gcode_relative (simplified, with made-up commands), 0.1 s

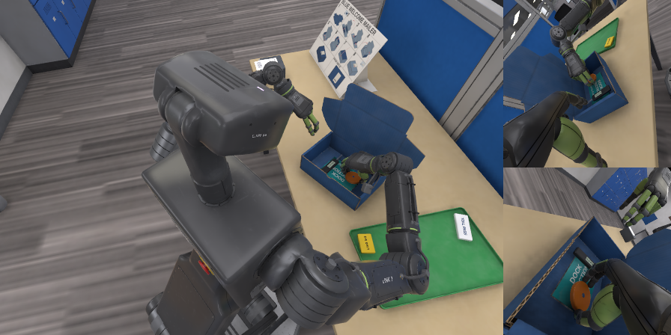R 525 -42 820, 19 3 -98, -1 100 2, 48, tips 14 13 124, 24 77 125, 7 74 125, -10 43 56, -22 42 51. L 494 203 927, 17 1 -99, -17 98 -2, 96, tips 15 12 123, 23 -106 124, 6 -106 125, -10 -40 66, -22 -39 60. Base. Camera -75 -252 1664, 34 48 -81, 75 -66 -7

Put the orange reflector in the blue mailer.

T1 G91 G1 X0.0 Y0.0 Z0.0 A0.0 B0.0 C0.0 S32.8
